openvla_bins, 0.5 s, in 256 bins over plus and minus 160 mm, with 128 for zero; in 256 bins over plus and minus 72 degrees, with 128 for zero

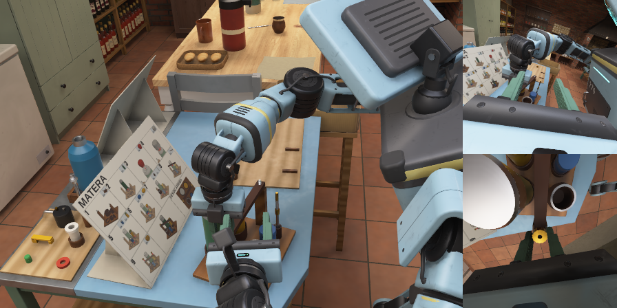R -20 186 1015, 8 82 57, 98 4 -19, 27. L 26 117 753, 6 -51 86, 99 -7 -11, 57. Base. Camera 909, -8 -82 -57

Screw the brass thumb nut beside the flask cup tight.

128 128 128 128 128 128 97 128 128 128 128 128 128 132 128 128 128
